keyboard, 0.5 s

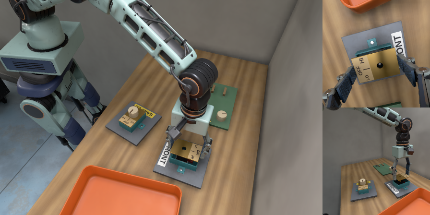R 82 599 370, 0 100 0, -93 0 36, 89. Base. Camera 689, 0 75 67, 100 -1 0

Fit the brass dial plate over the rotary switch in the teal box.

> f23 x13
